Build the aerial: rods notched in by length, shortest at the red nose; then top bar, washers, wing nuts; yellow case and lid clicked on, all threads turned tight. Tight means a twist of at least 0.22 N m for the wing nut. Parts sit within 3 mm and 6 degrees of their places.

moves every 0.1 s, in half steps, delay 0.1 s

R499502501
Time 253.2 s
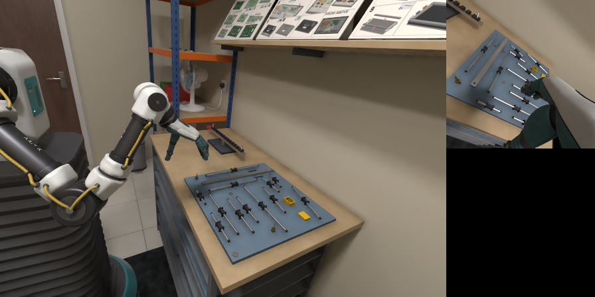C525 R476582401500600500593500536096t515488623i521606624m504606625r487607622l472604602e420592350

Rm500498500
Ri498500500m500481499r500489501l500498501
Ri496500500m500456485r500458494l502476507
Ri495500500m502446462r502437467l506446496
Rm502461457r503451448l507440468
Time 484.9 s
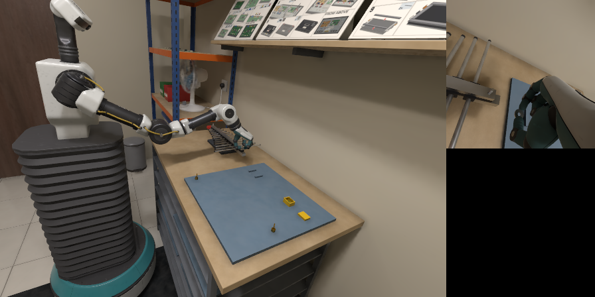C525 R534612489499600499599501516005t518532607i519559608m507545564r490541558l478541552e436587460

R502502565
R500510535500498500500
R499510510500498500500
R497504500
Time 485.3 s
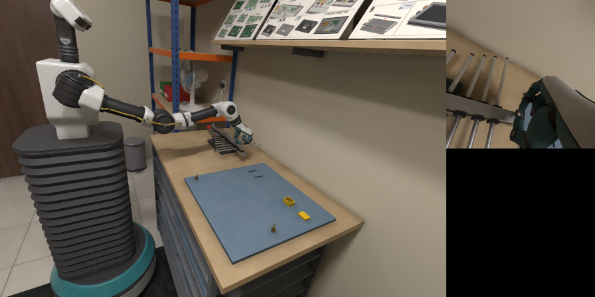C525 R535613501499600499598501520005t518532607i519559608m507545564r490541558l478541552e437578468

hold
hold
hold
R496502496503500500500
R494504495504502498500
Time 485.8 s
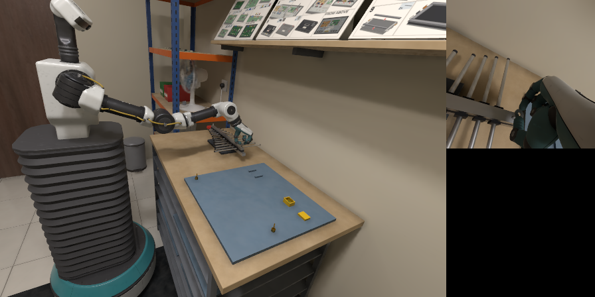C525 R535613502500600499598501521005t518532607i519559608m507545564r490541558l478541552e437578468

R496508493
R497512494
R497514494
R496514496
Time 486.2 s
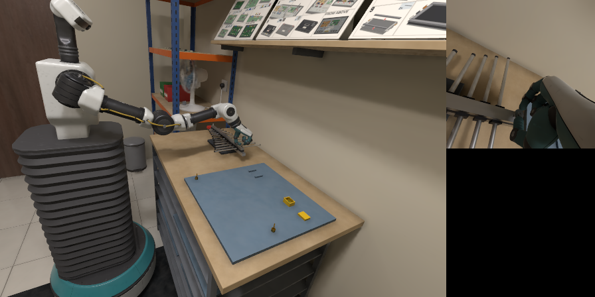C525 R535615502500600501598500520005t518532607i519559608m507545564r490541558l478541552e437579468

R496514496
R496512496
R497512494
R497508494
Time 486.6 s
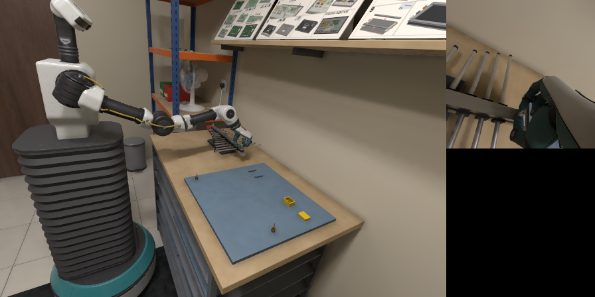C525 R535617501500600501598500520005t518532607i519559608m507545564r490541558l478541552e436580468

hold
R496500496
hold
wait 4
Rt500502499i500497499
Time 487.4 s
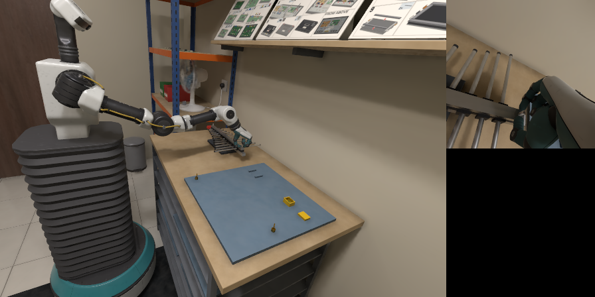C525 R535618501500600501598500520005t518532607i519559608m507545564r490541558l478541552e436581468

R498498496t500501500i500499500
Rt500498500i500502500
Rt500496500i500504500
Rt499494500i499508500m500500501r500500501l500500501
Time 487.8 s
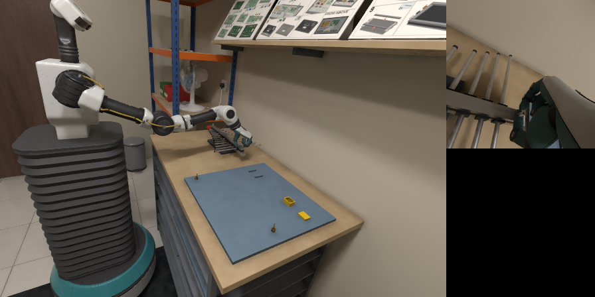C525 R535617502500600501598500520007t518531607i518560608m507545564r490541558l478541552e436580468

Rm500499505r500498503l501498503
Rt499498500m500500506r501498503
Rt500500499m500500506r501498503l501498503
R494500495m499499505r500500502l500499503
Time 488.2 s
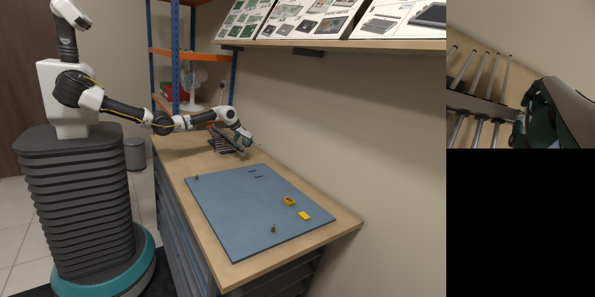C525 R535617502500600501598500520015t517526607i517567608m507545569r490540561l479539555e436580468

Rr500500502l500500502
R494500495r500500502l500500502
Rm500500501r500500502
R496500496l500500502
Rr500501501
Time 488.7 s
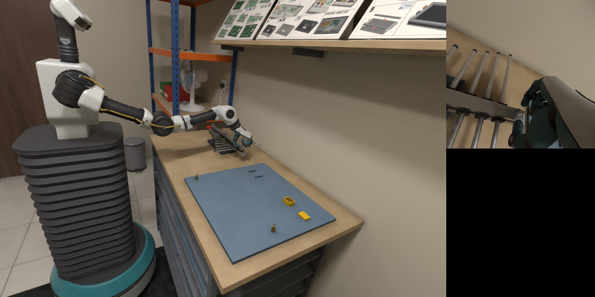C525 R535617501500600501598500520014t517526606i517567608m506543574r490539565l479538559e436581468

Rr500501501
R496492496
R496476493
R484464482500498500500
R466462460
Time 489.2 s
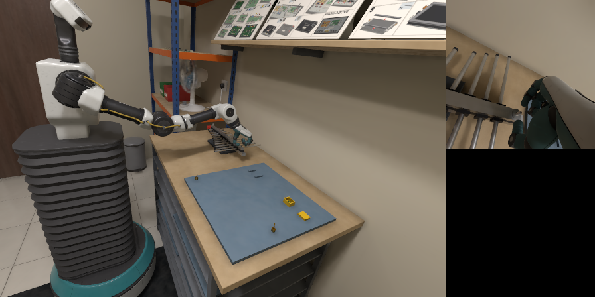C525 R535614501500600501598500520014t517526606i517567608m506543574r490540566l479539560e436581468

R446470441
R434480424500498500500
R426492418499496501500
R421500412499496501500
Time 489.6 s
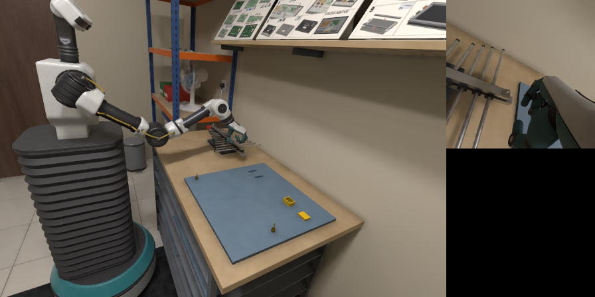C525 R524608490501600501598499522014t517526606i517567608m506543574r490540566l479539560e431592462

R421502412500496503500
R421504412
R422504411500498503500
R423504412500496503500
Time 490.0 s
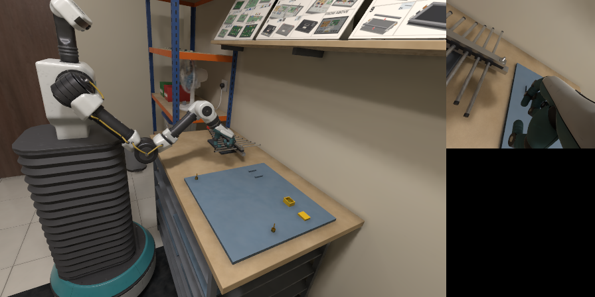C525 R508608473501600500597499524014t517526606i517567608m506543574r490540566l479539560e424606449

R422504411
R423506409501498501500
R423514409500498500500
R429534415499496501500
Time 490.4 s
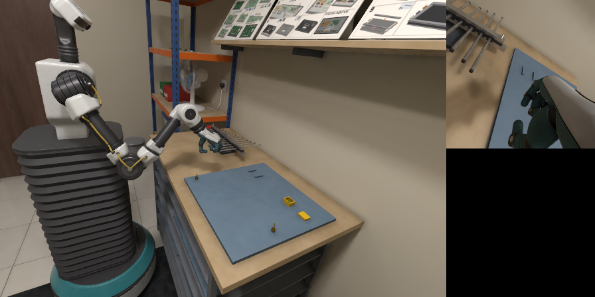C525 R492608457501600501597499526014t517526606i517567608m506543574r490540566l479539560e416614427

R438556426
R457578446500498503500
R476586470501498501500
R491574486
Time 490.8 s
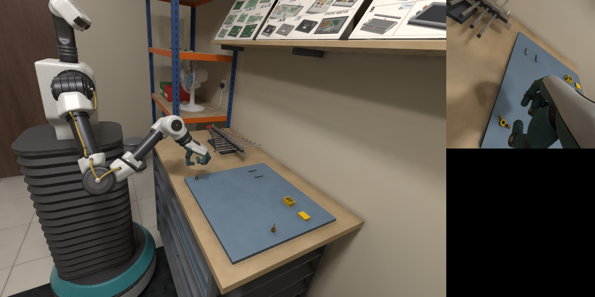C525 R481620445500600500596500528014t517526606i517567608m506543574r490540566l479539560e403612396

R497548492
R500522494
R498510493
hold
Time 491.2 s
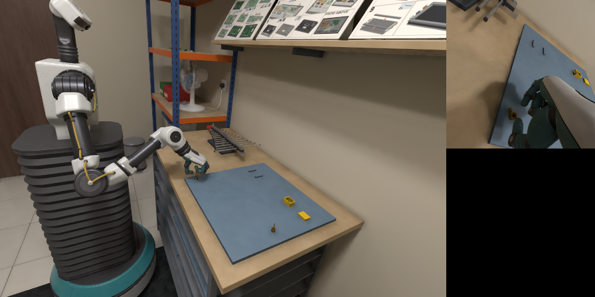C525 R481628445500600500596500529014t517526606i517567608m506543574r490540566l479539560e396614394

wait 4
R503502494
hold
hold
hold
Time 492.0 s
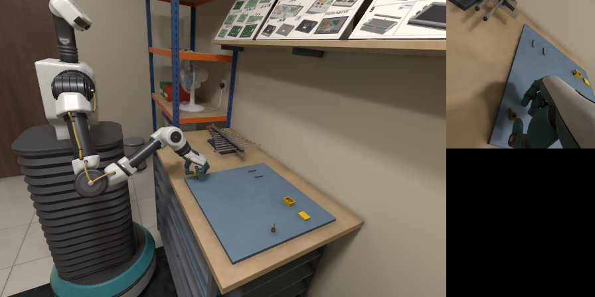C525 R481628445500600500596500529014t517526606i517567608m506543574r490540566l479539560e396615395

hold
R498506493500498500500
R498512493
R500516494
R500514494
R500514494503498500500
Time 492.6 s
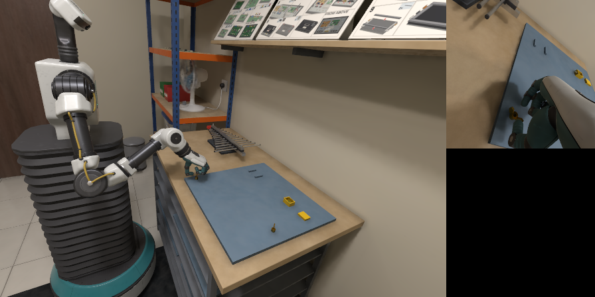C525 R481630444500600500596500529014t517526606i517567608m506543574r490540566l479539560e396615395

R498514493
R498514493
R498514496
R498514496
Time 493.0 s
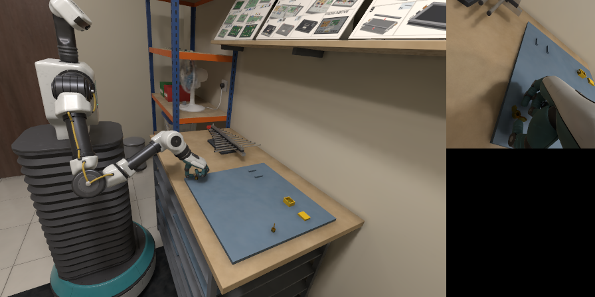C525 R481632444500600501595500530014t517526606i517567608m506543574r490540566l479539560e395615394

R498514496
R500514494
R500514494
R500514494
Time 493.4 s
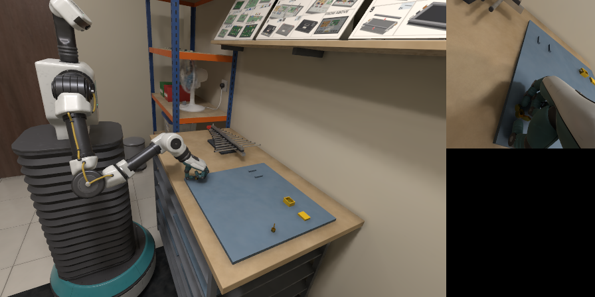C525 R481635445500600501595500530014t517526606i517567608m506543574r490540566l479539560e393616395

R498502496
hold
R500500494
hold
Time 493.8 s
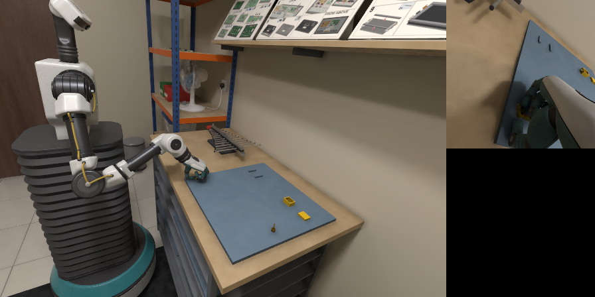C525 R481635445500600501595500530014t517526606i517567608m506543574r490540566l479539560e393616396

hold
Ri499501500
Rt500502501i500498500
Rt500505501i500495500
Ri501495500
Ri501495500
Ri501495500
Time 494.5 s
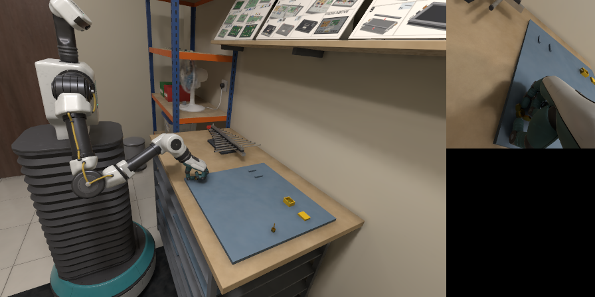C525 R481635445500600501595500530008t517530607i518564608m506543574r490540566l479539560e393616396

Rt500502500i500495500
Rt500502500i500495500
Rt500503499i500494499
Rt500500499i500498499
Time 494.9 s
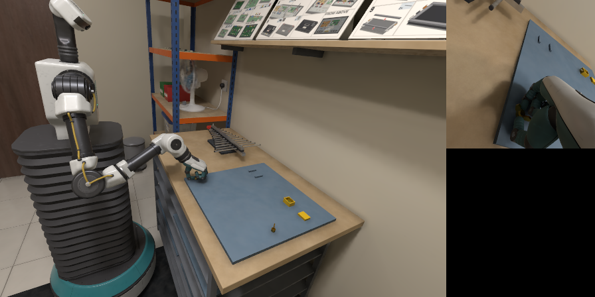C525 R481635445500600501595500530003t517532607i518558608m506543574r490540566l479539560e393616396

Rt501502498i501497498m500500498r500500499l500501498
R498504493t501504497i501496497m500500497r500500497l501500497
Rm500500497l501501497
R498504496t500504498i501495497m500500497r500500497l501501497
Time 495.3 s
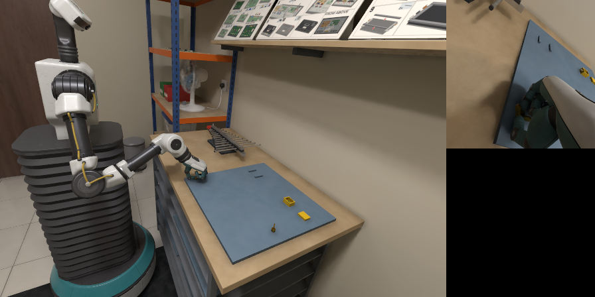C525 R481635445500600501595500530002t518533606i519557608m506543572r490540564l479539558e393616396

Ri501494498m500500497r500500497
R498506496m500500497l500500498
Rm500500497r500500497l500500498
R500504494
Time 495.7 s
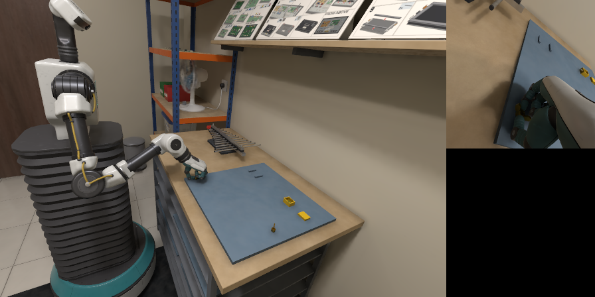C525 R481635445500600501595500530002t518534606i519557608m506543568r491540561l479540555e393616396

Rm500500497r499501497l500501498
hold
hold
R500496494497502500500m500501498r500501499l500501499
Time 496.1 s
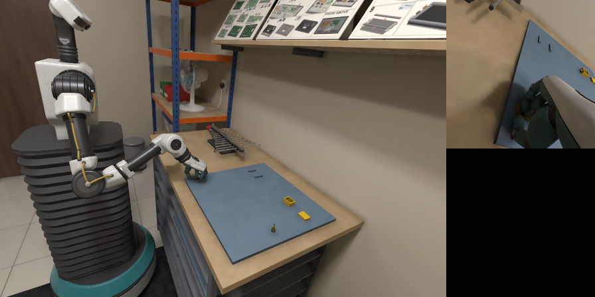C525 R481635445500600501595500530002t518534606i519557608m506544565r490541557l479541552e393616396

R500488494
R501482499
R504482504500502500500t500504498r500501499
R513476515500504500500
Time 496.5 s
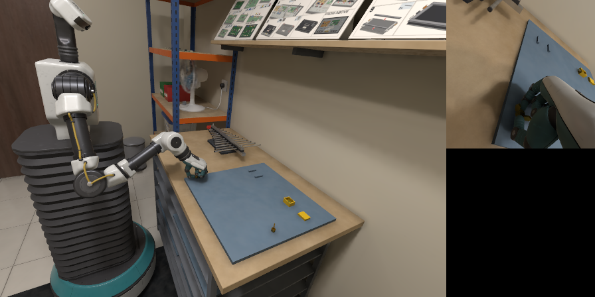C525 R481633445500600499596500530002t518534606i519557609m506544563r490542557l478542551e394616397

R524470527501506499500
R538460550500508497500
R549456565500512497500
R555452576500514497500
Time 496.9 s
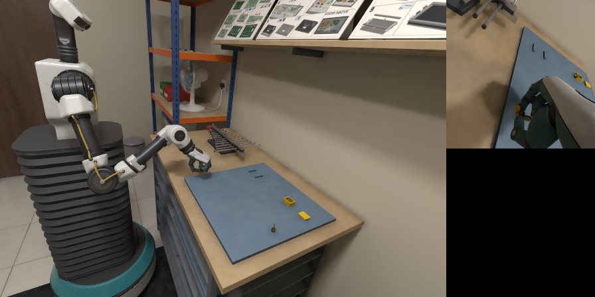C525 R486627451501600500597499526002t517534606i519557609m506545563r490542556l478542551e400620411

R557452580500514497500
R557454580500512497500
R558454579501512496500
R558454579501514496500
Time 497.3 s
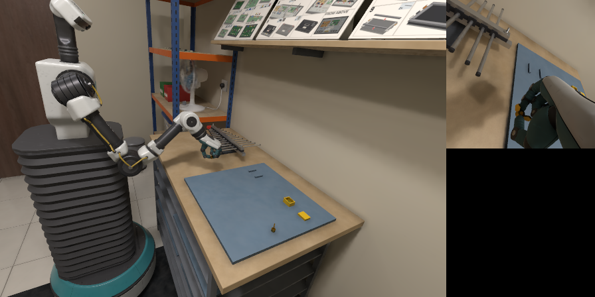C525 R498617468502600500599498517002t517534606i519557609m506545563r490542556l478542551e411616442

R558454579501514496500
R555456576500514497500
R550462569500512497500
R537472551501508496500
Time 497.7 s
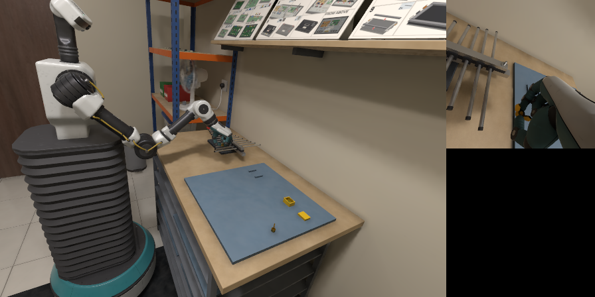C525 R510608484504600500600497507002t517534606i519557609m506545563r490542556l478542551e420605461

R524480533501506496500
R512490514
hold
hold
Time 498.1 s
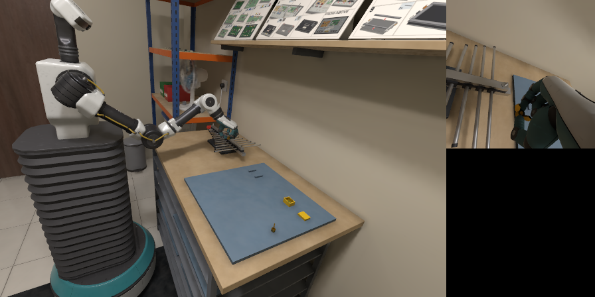C525 R516603493505600500600495502002t517534606i519557609m506545563r490542556l478542551e424597468

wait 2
B500500501
Rt501503499i501494496m500501500r500501500 B502502508
B506506523
B510510539
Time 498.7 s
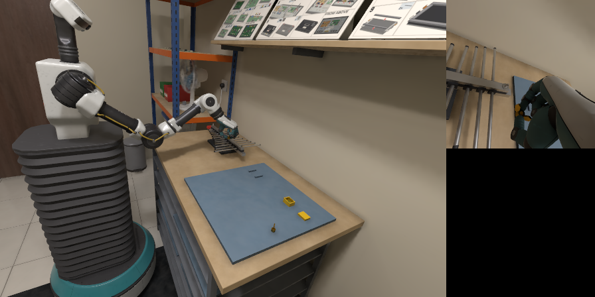C525 R516603494506600500600494503002t518534606i519557608m506545563r490543556l478542551e424597469

B513514554
B515517565
B516519571
B516520574
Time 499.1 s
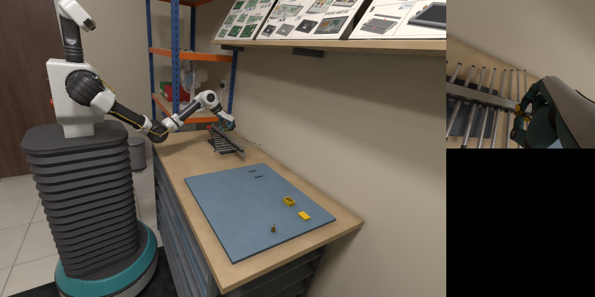C525 R512603525505600501598494517003t518533607i519557608m506545563r490543556l478542551e425597487

B516519571
B515516563
B512513553
B509510539
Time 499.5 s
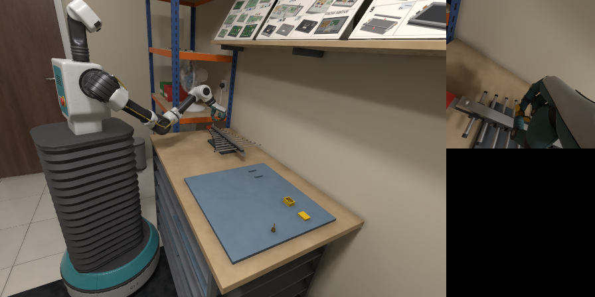C525 R500603567505600502593494536003t518533607i519557608m506545563r490543556l478542551e422597512

B505506522
hold
hold
hold
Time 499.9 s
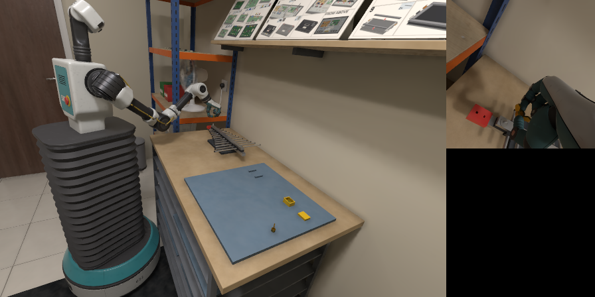C525 R493603582505600502590494543003t518533607i519557608m506545563r490543556l478542551e420597522

hold
hold
R499520499
R500538497
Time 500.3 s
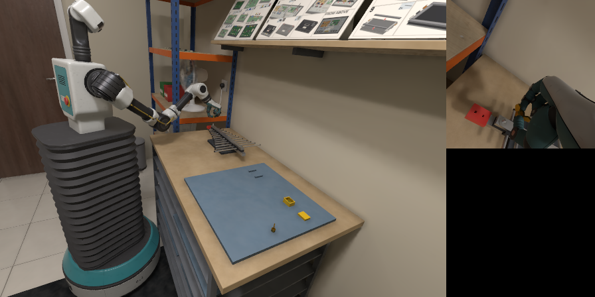C525 R493603582505600502590494543003t518533607i519557608m506545563r490543556l478542551e420597522

R500548497
R500540497
R500526497t499504498
hold
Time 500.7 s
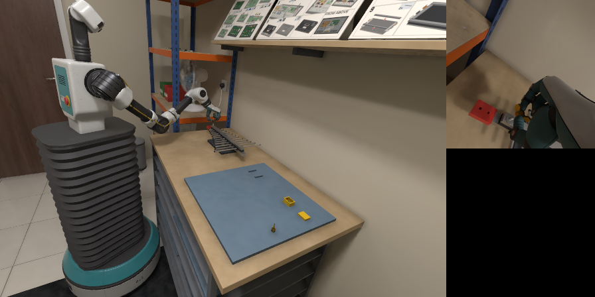C525 R493611582505600502590495543003t518533607i519557608m506545563r490543556l478542551e418600520

hold
hold
R500502494501500501500
R501506493503498503500
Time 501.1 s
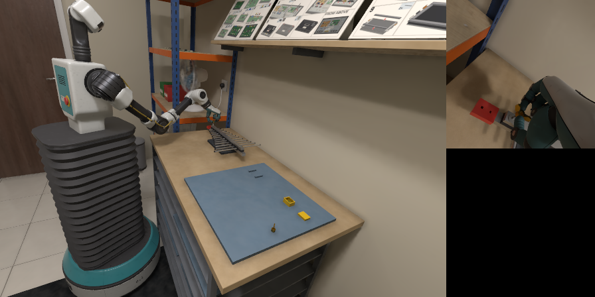C525 R493612582505600502590494543003t517533607i519557608m506545563r490543556l478542551e418601519

R501510493
R500512494
R498512496
R500514497
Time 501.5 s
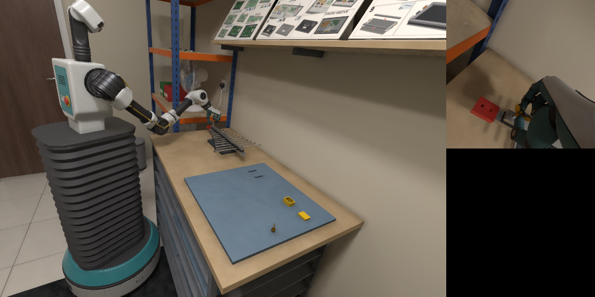C525 R493613582504600503590495544003t517533607i519557608m506545563r490543556l478542551e418601518

R501514496
R501516496
R501512496
hold
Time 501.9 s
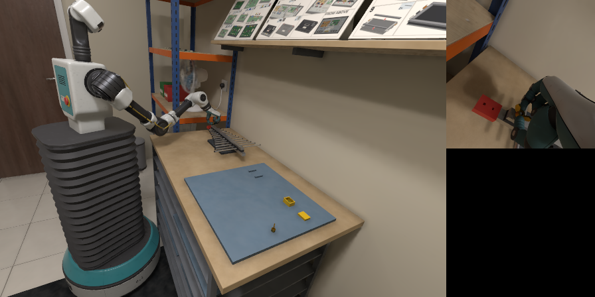C525 R493616582504600503590495544003t517533607i519557608m506545563r490543556l478542551e417602518

hold
R500500497
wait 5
Rt500502499i501496498
Rt500501500i500499500
Rt500498500i500502500
Rt500496500i499504500
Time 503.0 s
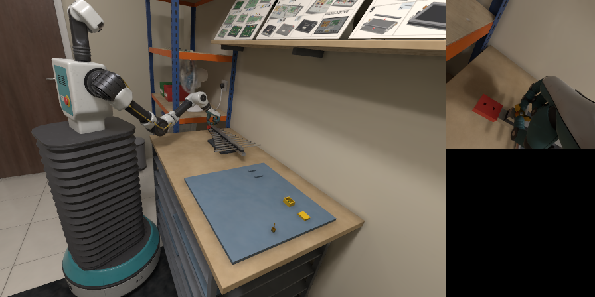C525 R493616582504600503590495544003t517533607i519558608m506545563r490543556l478542551e417602518

Rt500494500i499508499m500500501r500500501l500500501
R500502494t499490501i498511500m500499505r500498503l501498503
Rt500494501i499508500m500498507r500497504l500499503
Rt500498499m500498508r500497504l500498505
